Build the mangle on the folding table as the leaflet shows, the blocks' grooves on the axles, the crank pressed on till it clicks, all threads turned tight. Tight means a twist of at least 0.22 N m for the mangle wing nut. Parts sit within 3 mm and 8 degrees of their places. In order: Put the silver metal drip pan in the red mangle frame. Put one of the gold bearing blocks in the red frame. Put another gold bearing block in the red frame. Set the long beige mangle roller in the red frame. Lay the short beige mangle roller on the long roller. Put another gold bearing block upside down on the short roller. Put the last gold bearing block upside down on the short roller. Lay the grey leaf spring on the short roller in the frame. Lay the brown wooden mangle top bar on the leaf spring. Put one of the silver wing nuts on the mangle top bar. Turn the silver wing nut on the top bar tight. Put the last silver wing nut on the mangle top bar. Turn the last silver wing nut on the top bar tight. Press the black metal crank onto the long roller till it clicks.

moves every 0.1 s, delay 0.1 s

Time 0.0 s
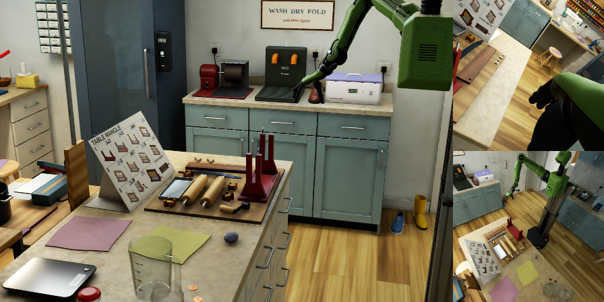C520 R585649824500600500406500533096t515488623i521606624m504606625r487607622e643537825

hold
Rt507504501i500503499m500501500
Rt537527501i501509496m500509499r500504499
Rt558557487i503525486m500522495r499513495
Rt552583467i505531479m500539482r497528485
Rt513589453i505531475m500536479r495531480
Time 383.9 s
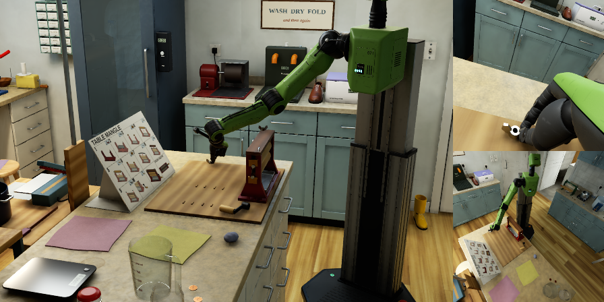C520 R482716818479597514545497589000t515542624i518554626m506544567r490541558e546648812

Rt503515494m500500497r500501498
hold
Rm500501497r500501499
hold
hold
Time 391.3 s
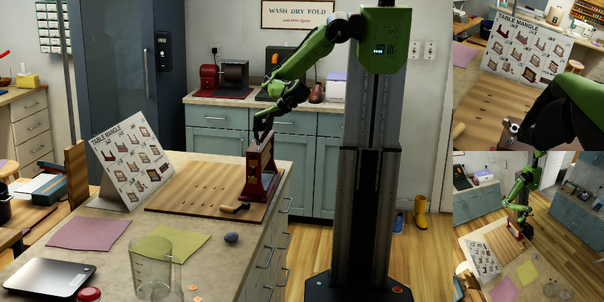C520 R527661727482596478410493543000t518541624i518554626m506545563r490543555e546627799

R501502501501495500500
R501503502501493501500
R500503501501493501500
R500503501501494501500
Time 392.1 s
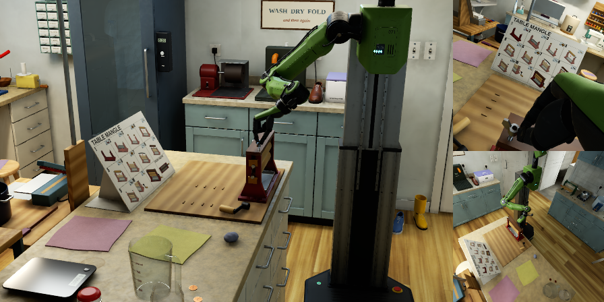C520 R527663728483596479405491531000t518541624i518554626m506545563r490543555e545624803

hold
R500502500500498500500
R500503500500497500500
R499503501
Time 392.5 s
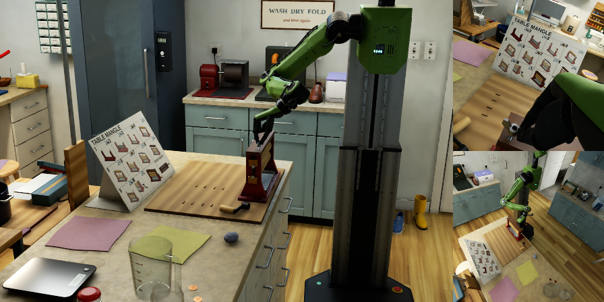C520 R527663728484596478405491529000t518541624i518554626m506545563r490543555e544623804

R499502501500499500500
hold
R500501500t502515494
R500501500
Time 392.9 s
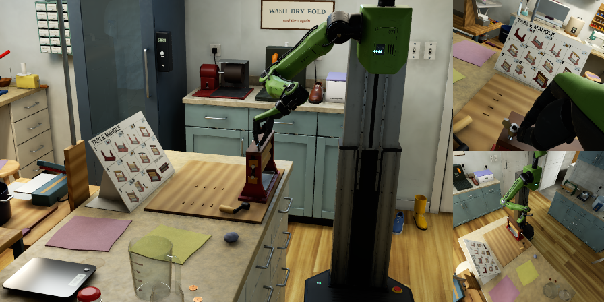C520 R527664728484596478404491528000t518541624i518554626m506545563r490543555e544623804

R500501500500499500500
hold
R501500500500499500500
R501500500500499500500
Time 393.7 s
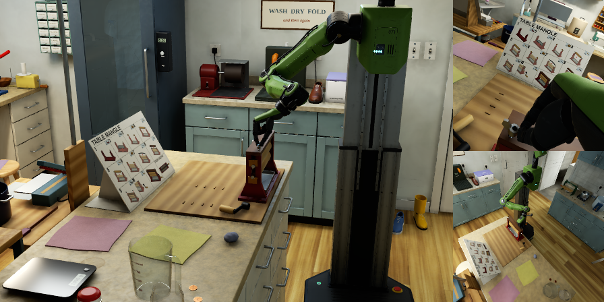C520 R527665728485596477404491526000t517541624i518554626m506545563r490543555e544622805

R500502500
R500502501500498500500
R500503501500498500500
R500502500
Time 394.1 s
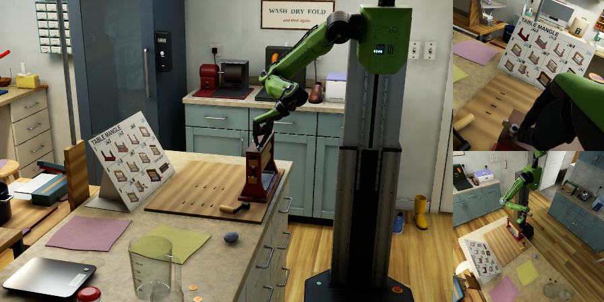C520 R527666728485596477403491524000t517541624i518554626m506545563r490543555e544622806

R500501500
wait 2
Rt501508497i500491496
Rt499500500i500500501
Rt500498500i500502500
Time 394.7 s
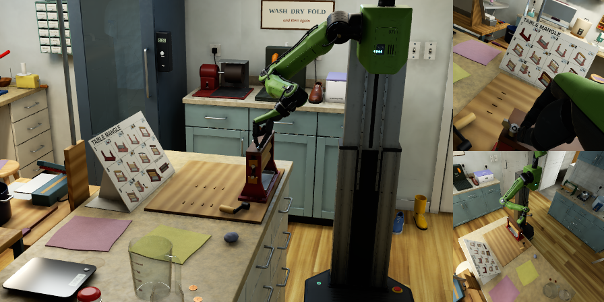C520 R527666728485596477403491523000t517541624i517555626m506545563r490543555e544622806

Rt500497500i500503500
Rt500496500i500503499
Rt499491500i499508500m500499503r500499503
Rt499489500i499509500m500497504r500499505
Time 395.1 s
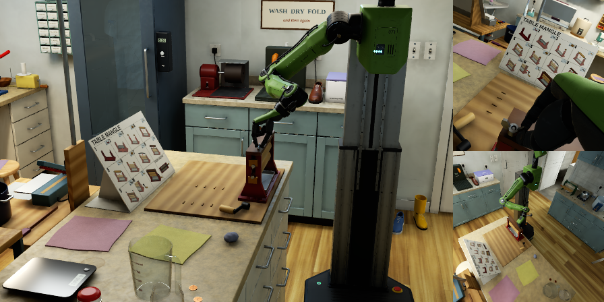C520 R527666728486596477403491523001t517536624i518559626m506545563r490543556e544622806

Ri498507500m500500505r500499505
Rt499495500m500500504r500499505
Rm500500506r500499505
Rm500500505r500499505
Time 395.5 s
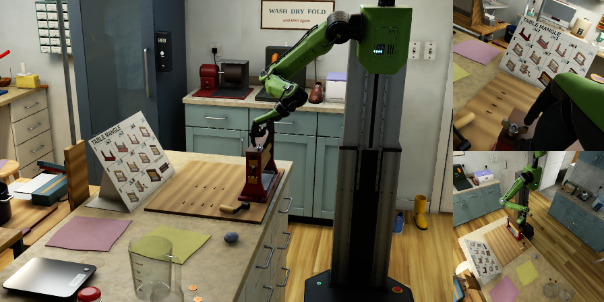C520 R527666728485596477403491523012t516527624i516566626m506543569r490541563e544622806

Ri499500500m500500505r500499503
Rr500499502
hold
hold
R502492502500500501500
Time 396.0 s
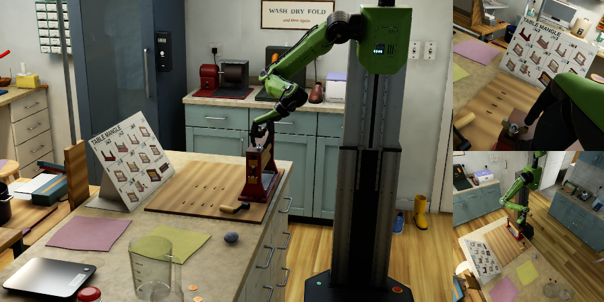C520 R527666728485596477403491523013t515527624i515566626m506543574r490540566e544622806

R503484504500500503500
R503482504500500503500
R503485503500501503500
R502491502
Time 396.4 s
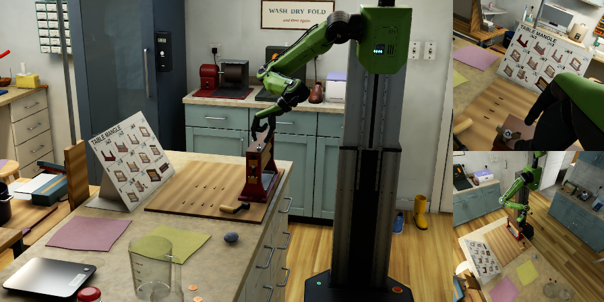C520 R528660730482596477404487524013t515527624i515566626m506543574r490540566e541619806

hold
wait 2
Rt504502500i500502500m500500501
Rt527513497i499518500m499500514r500499506
Rt546533485i500551491m497529546r499508533
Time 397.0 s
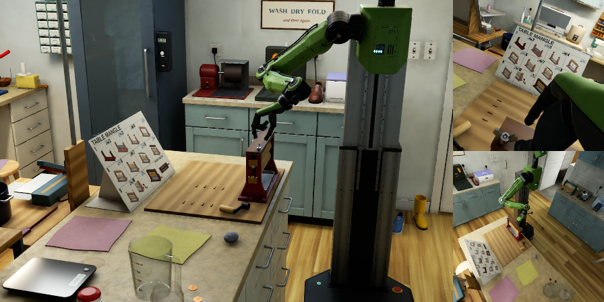C520 R528659730481595477404487524012t518528625i515568626m506543575r490540566e541619806

Rt547550469i505565479m496581545r495549553
Rt523559457i510553476m498602517r493594533
R500500500t494550461m501580488r494597499
Rt488529477i507510491r496562477
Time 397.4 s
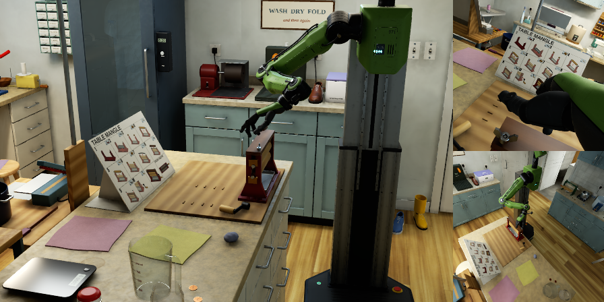C520 R528659730481595477404487524033t571583590i521634606m503629620r485605621e541619806

Rt492510493i502500501m501508494r499522483
Rt500493506i496481515m499480511r500496503
Rt494478513i491448527m499433515r502451522
Rt483465512i493422521m501403483r506408503
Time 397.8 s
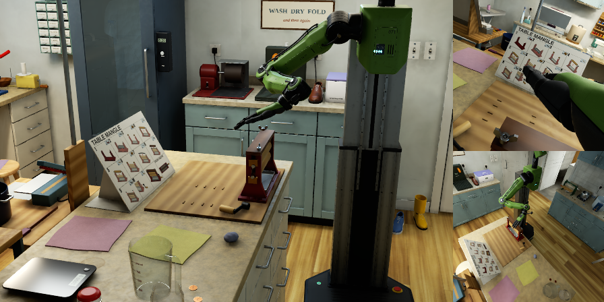C520 R528659730481595477404487524019t559598580i522629611m504636616r483639603e541619806

Rt470456501i497432509m503420458r507409464
Rt472463494i500460499m502461456r505444451
Rt479475493i501481496r502484465
Rt490489497i500493498m500498493
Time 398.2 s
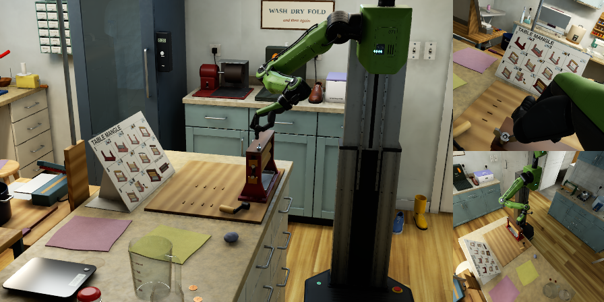C520 R528659730481595477404487524000t530552584i517555627m506544581r490540576e541619806

Ri500494498m500500495r500500494
Rt498498499i500498499r500501495 B500500495
Rt498498498 B500500481
R500500501i500499500 B500500464
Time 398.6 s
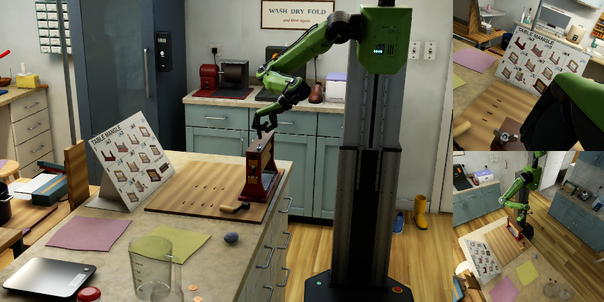C520 R527659731481595477404487525000t522545582i517548624m506544575r490540567e541619808

B500500456
Ri500499500 B500500460
B500500477
hold
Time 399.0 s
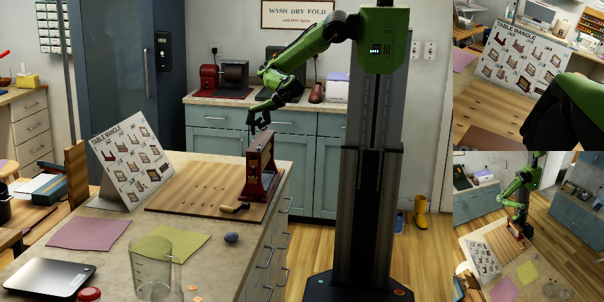C520 R521659746478595479408487536000t521544580i517548624m506544575r490541566e543618820

R501500497
hold
hold
hold
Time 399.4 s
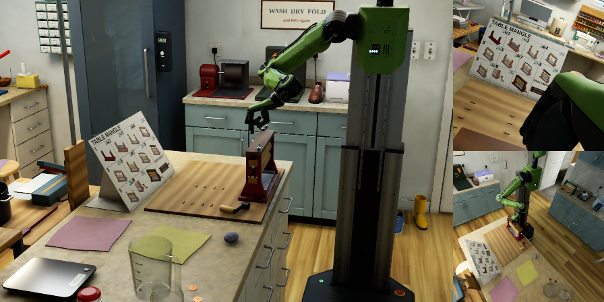C520 R521659745478596480408487536000t521544580i517548624m506544575r490541566e543619819

R499500497502498499500
R499501492505496499500
R498502488507493498500
R498503485508491497500
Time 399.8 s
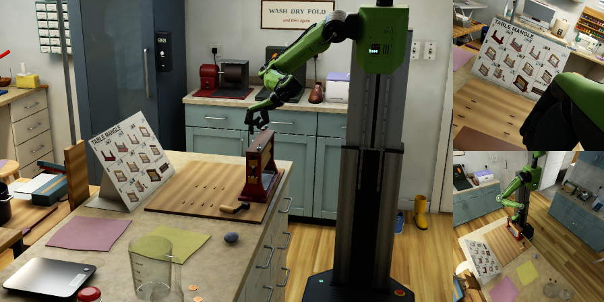C520 R521659744481597483406487532000t521544580i517548624m506544575r490541566e545621816

R497502484509490497500
R498501483510489497500
R499500482510488496500
R500500481509488496500
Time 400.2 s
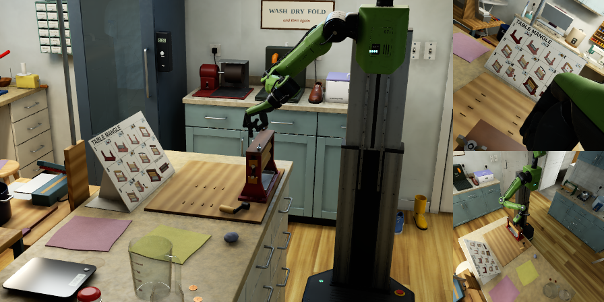C520 R520660737487599495402488515000t521544580i517548624m506544575r490541566e547628808

R500500480509488496500
R500499481508487497500
R501499483507488497500
R502500486507490497500
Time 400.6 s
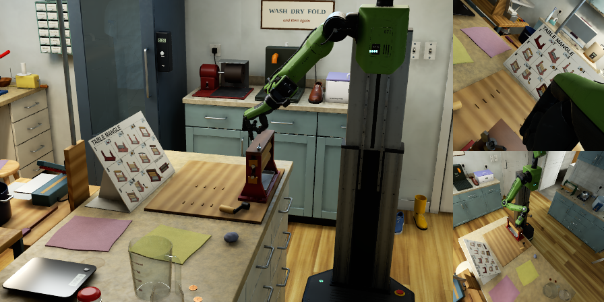C520 R520660730492600505400493496000t521544580i517548624m506544575r490541566e549632800

R502500489505493497500
R502500492503495498500
R502500496502497499500
hold
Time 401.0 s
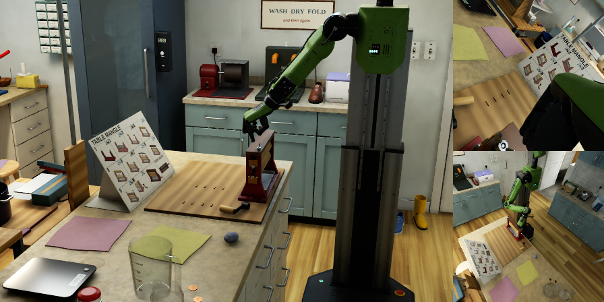C520 R521660725495599512401497486000t521544580i517548624m506544575r490541566e551634795

hold
hold
hold
R501508499499498500500
R501515500499496499500
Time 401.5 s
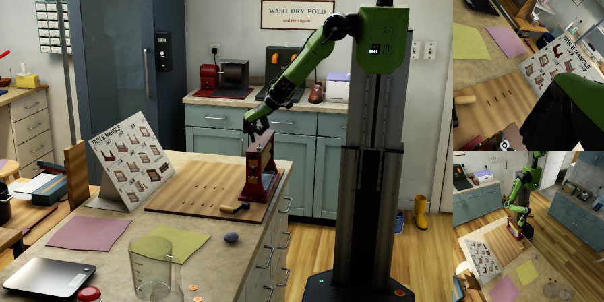C520 R521660725495599512401497485000t521544580i517548624m506544575r490541566e551634796

R503515504
R506509508
R511504508499498500500
R514502507500497499500
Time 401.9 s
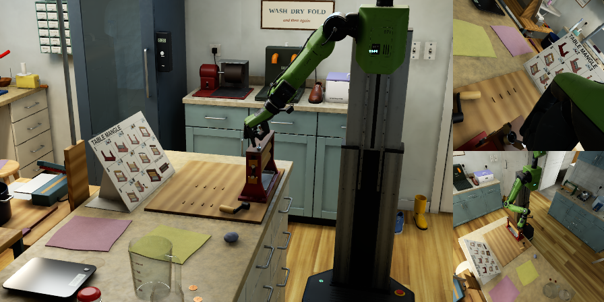C520 R523666727496599511402498482000t521544580i517548624m506544575r490541566e553634800

R515500502500495499500
R515500496499494498500
R512500490499494498500
R509500487499494498500
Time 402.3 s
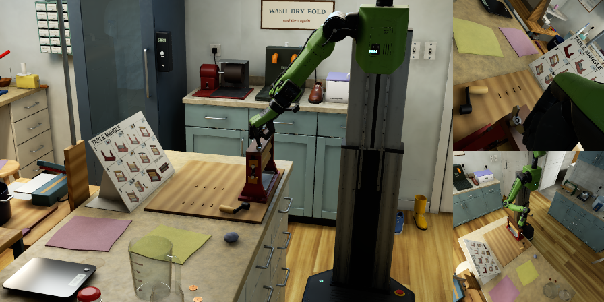C520 R528666728497599510403500474000t521544580i517550625m506544575r490541566e555636801

R503500483500495498500i501496499
R496500481500497499500
R489500483500500500500
R484500490500503501500
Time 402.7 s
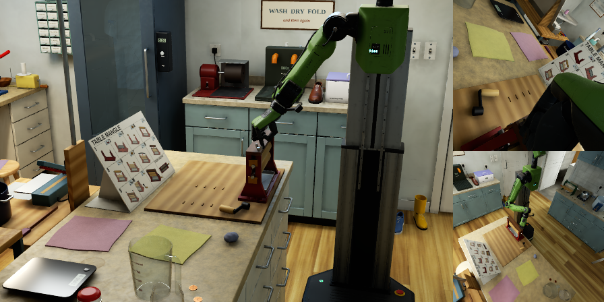C520 R529666722498600510405501469000t521544580i518544623m506544575r490541566e556638796

R483500498500505502500
R485500506500506502500i499504501
R489500511501506502500
R494500515501505502500i499505502
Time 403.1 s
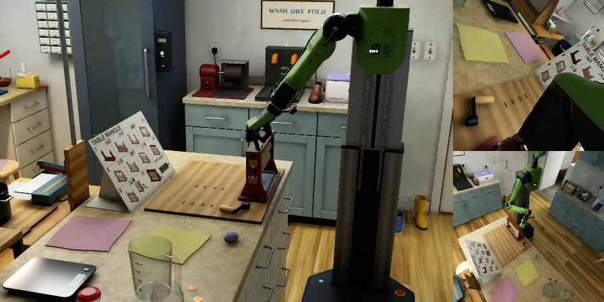C520 R522666721497599510403500476000t521544580i518543623m506544575r490541566e554636795

R500500517501504502500i499504502
R507501518i499502501
R513501513500500500500i499502501
R517500507500497499500
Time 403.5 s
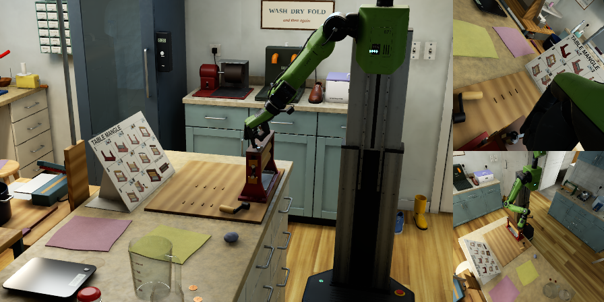C520 R523666728496599511402498480000t521544580i517549625m506544575r490541566e553634801

R517500499500495498500
R514500493499494498500i500498499
R510500487499494498500
R505500484499494498500i500497499
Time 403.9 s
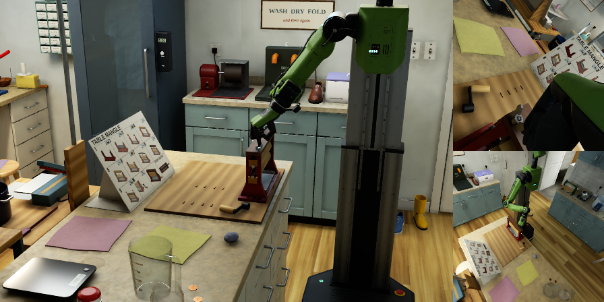C520 R529666727497599510404500474000t521544580i517551625m506544575r490541566e556636801

R499499482499496499500
R492500483500498500500
R486500487500501501500i499502501
R483500494500504501500i499502501
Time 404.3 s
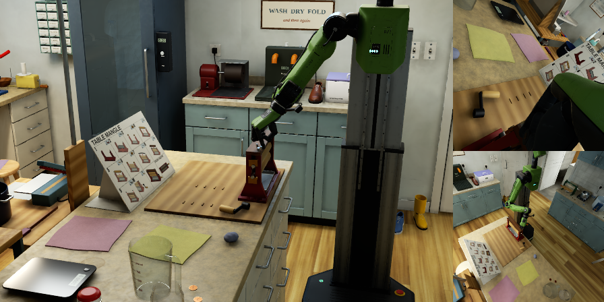C520 R528666721498600510405501469000t521544580i518545623m506544575r490541566e556638796

R483500502500506501500i499503501
R487500508501506502500i499505502
R492500514501506502500
R497500517501505502500i499505502
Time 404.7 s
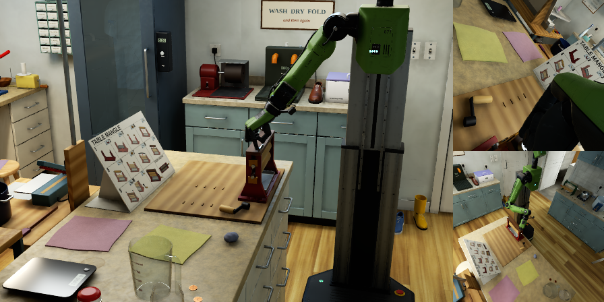C520 R522666722497599510403499477000t521544580i518545624m506544575r490541566e553636796

R504500518i499506502
R510500516
R515500509500498499500
R517500502499495498500
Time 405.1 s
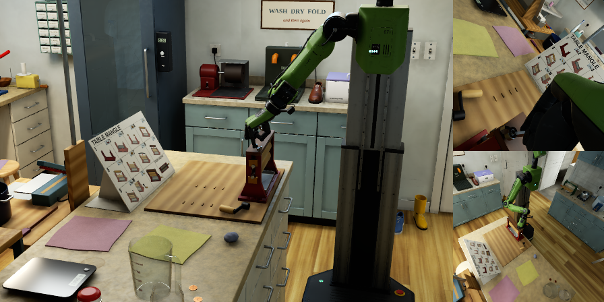C520 R524666728496599511402498480000t521544580i516553626m506544575r490541566e553635802

R516500495499494498500
R512500490499494498500i500495499
R507500485499494498500i501494498
R502500481499495498500i501494498
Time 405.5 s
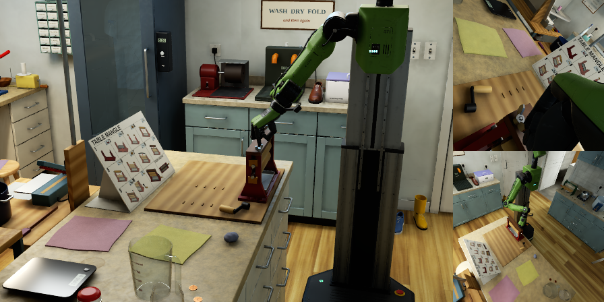C520 R529666727498599510404501472000t521544580i516553626m506544575r490541566e556637801

R495500479i501495498
R489500483500500500500i500496499
R485500490500503501500i500499500
R483500498500505502500
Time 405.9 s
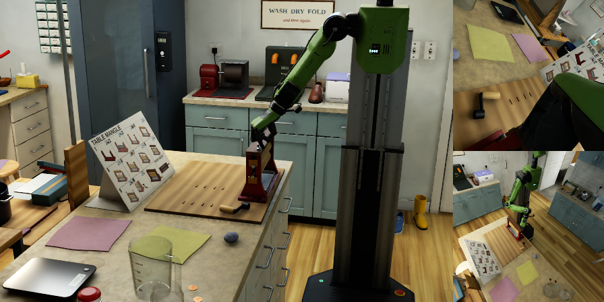C520 R527666720498600509405501470000t521544580i518542622m506544575r490541566e556637795

R484501507501506502500i499504501
R488500512501506502500
R495500516501505502500
R501500517501504502500i499503501
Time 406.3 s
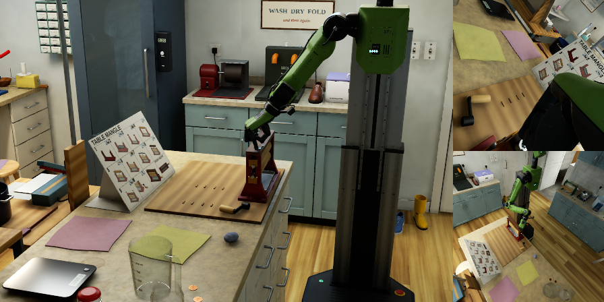C520 R521666723497599510403499478000t521543580i518544623m506544575r490541566e553635797

R508500517i499504501
R514500514500499500500i499505502
R517500506499496499500i499505502
R517500498499494498500i499505501
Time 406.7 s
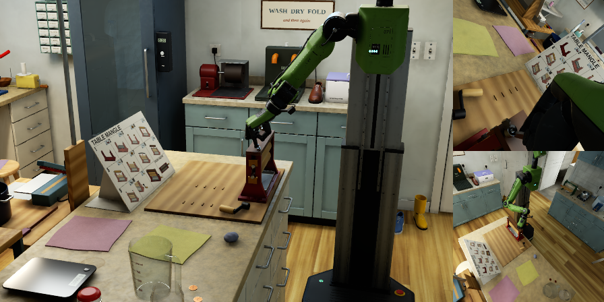C520 R525667729496599511402498479000t521544580i517549625m506544575r490541566e554635802

R514500491500494498500i500501500
R510501487500494498500i500497499
R504500483500495498500i500496499
R498500479499496499500i500496499
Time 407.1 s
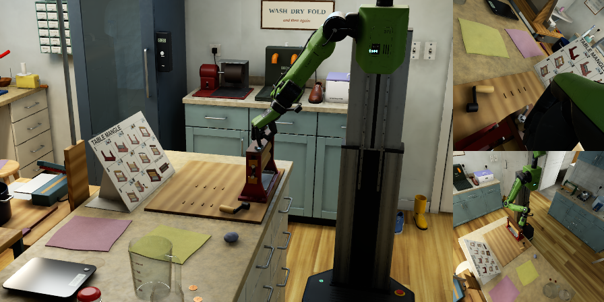C520 R530667727498599510404501471000t521544580i517552625m506544575r490541566e557637800

R490500481500499500500
R486501485499502501500i499502501
R483501495500504501500i499503501
R484501504501505502500
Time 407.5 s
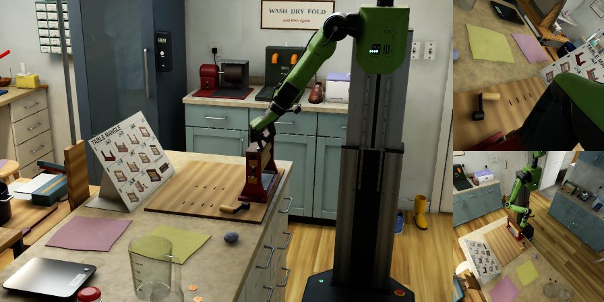C520 R526667720498600509404501471000t521544580i517546624m506544575r490541566e555637795

R487500511501506502500i499503501
R492499515500507502500
R499500517500505502500
R505500517501503501500i499503501
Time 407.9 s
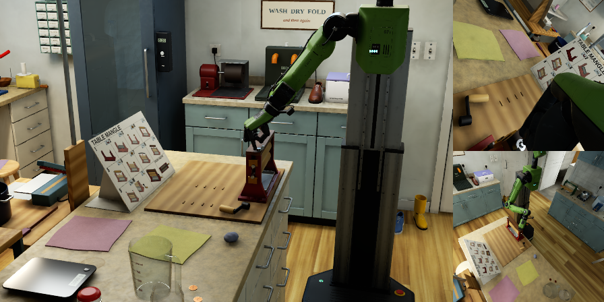C520 R521667724496599510402499479000t521544580i517548625m506544575r490541566e553635798

R509500514
R511500509500499500500
R511500504500497499500
R510499500500497499500
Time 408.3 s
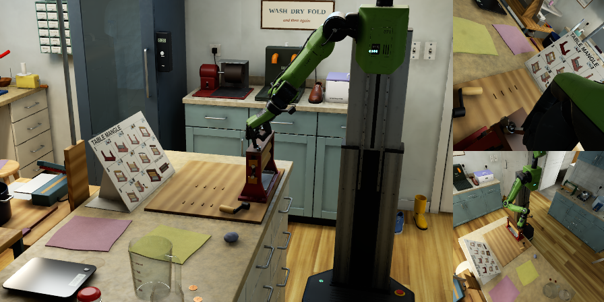C520 R525667729496599511402498479000t521544580i516552626m506544575r490541566e553635802

R509499497499497499500i500497499
R508500496499497499500i500496499
hold
hold
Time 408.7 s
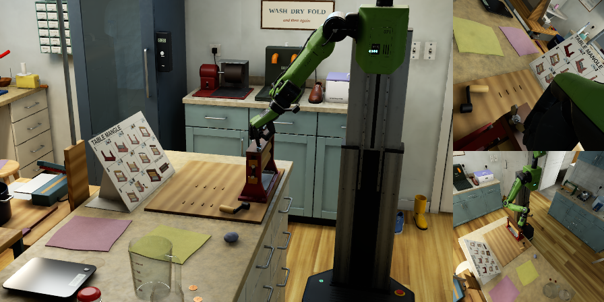C520 R528667729497599510403500475000t521544580i516553626m506544575r490541566e555635803

Ri501494498
Ri501493498
R502499498i501492497
R504499497500499500500
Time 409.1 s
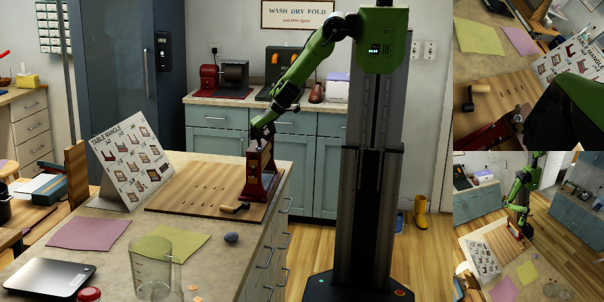C520 R528667728497599510403500475000t521544580i517550625m506544575r490541566e555636802

R505499495500497499500i501493498
R506499493500497499500
R505498491499497499500i502490497
R504498492i501493498
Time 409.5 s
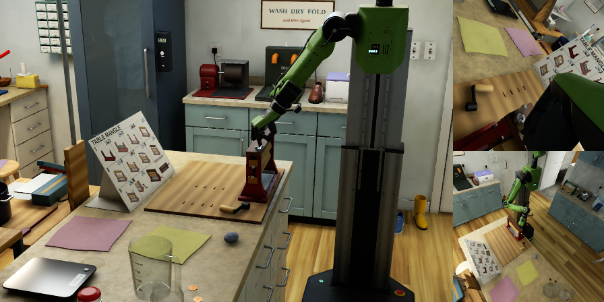C520 R529667727498599511404501473000t521544580i517551626m506544575r490541566e556637801

Ri502491497
Ri502491497
Ri502490497
hold
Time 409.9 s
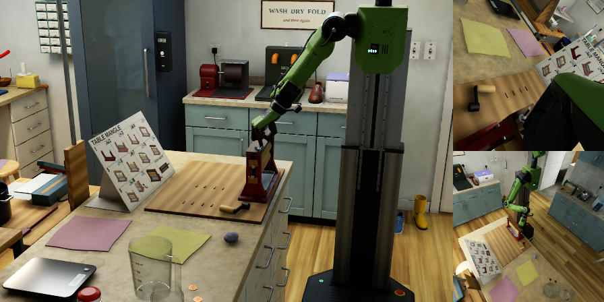C520 R529667727498599510404501472000t521544580i517550625m506544575r490541566e556637801

R504499493499498500500i501490496
R504499492499497500500
R504498490500497500500
R504498489500497500500
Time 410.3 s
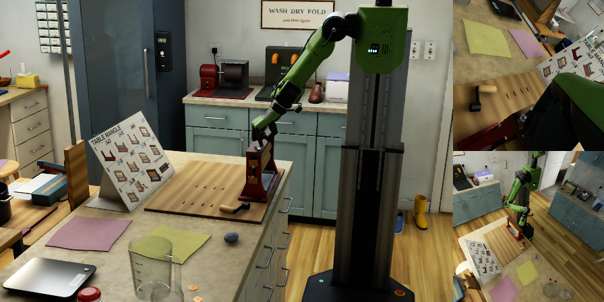C520 R529667727498599510405501470000t521544580i517550625m506544575r490541566e557637801

R504499489499497500500i502491497
Ri502491497
R503498490i502490496
Ri502489496
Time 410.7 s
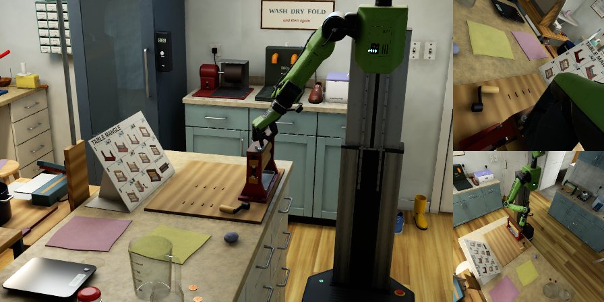C520 R530667726498599510405501468000t521544580i517549625m506544575r490541566e557637800

hold
R502498495499500501500i502490496
R501498502500503501500i502491496
R501494505500504502500
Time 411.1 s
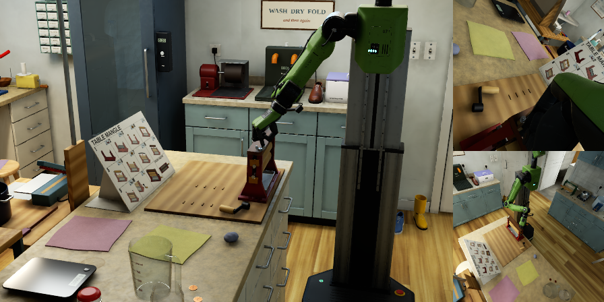C520 R530667726498600510405501469000t521544580i518547624m506544575r490541566e556637802

R501486503500504502500
R500483502501504501500i499504502
R498484502501504501500i498508503
R498489502
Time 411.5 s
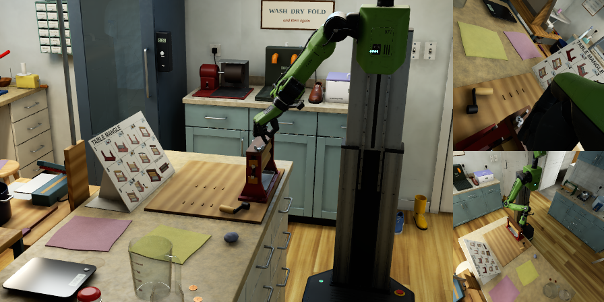C520 R530662727496599510403499475000t521544580i519542622m506544575r490541566e554635800

hold
R501498499
Ri499504501
hold
